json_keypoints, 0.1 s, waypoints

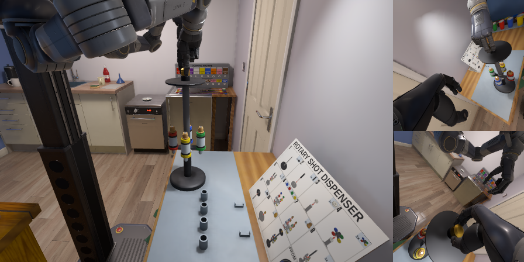R 421 -37 473, 0 0 -100, -28 96 0, 24, tips 14 27 124, 24 66 125, 7 67 125, -10 40 60, -21 40 54. L 409 215 532, 0 0 -100, -82 57 0, 44, tips 15 -17 124, 23 -76 125, 7 -76 125, -10 -40 66, -22 -39 60. Base. Camera 485 -735 565, -3 91 -42, 100 3 0
{"right": {"points": [420.7, -36.2, 593.1, 426.9, -58.1, 473.2, 414.7, -15.4, 473.0], "thumb": [14.4, 27.3, 124.3], "index": [23.7, 66.0, 125.2], "middle": [6.6, 67.4, 125.4], "ring": [-9.7, 40.5, 59.9], "little": [-21.3, 40.1, 54.0]}, "left": {"points": [408.8, 215.0, 652.5, 382.8, 233.2, 532.4, 435.4, 196.9, 532.5], "thumb": [14.7, -17.2, 124.4], "index": [23.4, -76.0, 125.4], "middle": [6.6, -76.3, 125.3], "ring": [-9.9, -39.9, 66.2], "little": [-21.6, -38.7, 59.6]}, "base": [0.0, 0.0, 0.000]}

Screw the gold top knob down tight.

{"right": {"points": [421.6, -35.9, 593.2, 419.2, -51.2, 473.3, 423.4, -22.0, 473.1], "thumb": [15.6, 34.1, 122.8], "index": [23.7, 63.0, 124.2], "middle": [6.1, 62.8, 123.9], "ring": [-9.7, 41.1, 58.5], "little": [-21.3, 41.1, 52.6]}, "left": {"points": [409.3, 214.8, 652.3, 383.5, 233.5, 532.2, 436.0, 197.0, 532.3], "thumb": [14.5, -17.4, 124.4], "index": [24.3, -76.1, 125.4], "middle": [6.6, -76.0, 125.3], "ring": [-10.0, -39.8, 66.2], "little": [-21.3, -38.7, 59.6]}, "base": [-0.2, -0.1, 0.000]}
